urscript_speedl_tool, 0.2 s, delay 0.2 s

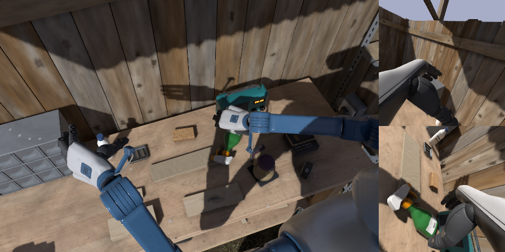R 148 1218 810, 17 91 39, -91 0 41, 112, tips 21 0 177, 30 133 178, 6 133 178, -18 133 173, -40 135 152. L -320 795 514, -3 52 86, 96 25 -12, 136, tips 21 15 175, 30 -148 177, 6 -149 178, -18 -150 173, -40 -147 146. Camera 2219, -4 83 56, 100 5 0

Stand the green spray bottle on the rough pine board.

speedl(in_tool([0.038, -0.002, 0.132, 0.03, 0.01, -0.01]), a=5) # right
rq_move(46) # right
set_thumb([0.000, 0.000, 0.000]) # right
set_index([0.000, 0.000, 0.000]) # right
set_middle([0.000, 0.000, 0.000]) # right
set_ring([0.000, 0.000, 0.000]) # right
set_little([0.000, 0.000, 0.000]) # right
speedl(in_tool([0.000, 0.000, 0.000, 0.00, 0.00, 0.00]), a=5) # left
rq_move(0) # left
set_thumb([0.000, 0.000, 0.000]) # left
set_index([0.000, 0.000, 0.000]) # left
set_middle([0.000, 0.000, 0.000]) # left
set_ring([0.000, 0.000, 0.000]) # left
set_little([0.000, 0.000, 0.000]) # left
